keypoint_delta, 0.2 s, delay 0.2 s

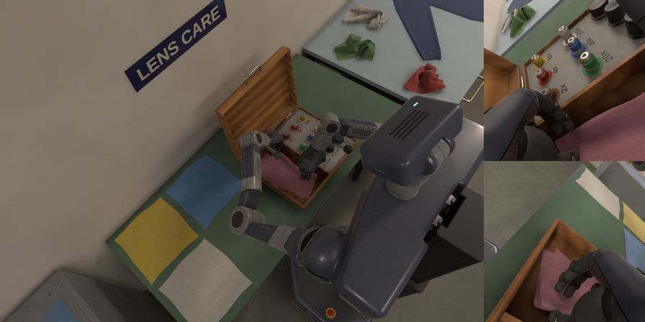R 154 1182 569, 0 100 -1, -67 0 -75, 23, tips 15 28 124, 24 65 125, 6 66 126, -10 40 66, -21 39 59. L 14 1182 689, 0 100 0, -66 0 -75, 25, tips 15 -28 125, 23 -66 125, 5 -69 126, -10 -40 66, -21 -39 60. Base. Camera 1224, -9 87 48, 99 11 0

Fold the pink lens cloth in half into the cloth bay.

R497462495497500497503500504t500500500i500500500m500500500r500500500l500500500 L499462496496499496502499503t500501500i500500500m501499500r500500500l500500500 B500500500
